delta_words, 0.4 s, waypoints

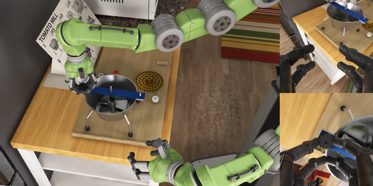R -203 828 735, 0 100 0, 94 0 35, 20, tips 19 -18 146, 18 18 146, -18 5 141, -18 -5 141. L 13 781 438, -51 58 64, 78 0 62, 44, tips 18 30 146, 18 -30 146, -18 -30 146, -18 30 146. Base. Camera 1003, 0 76 65, 100 0 0

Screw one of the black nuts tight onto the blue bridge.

R left 16 up 1 away 2 cw 51 close 15t500532482i500455471m500471479r500529480 L right 0 tipaway 0 open 1t500501500i500500501m500500501r500500501 B500500500
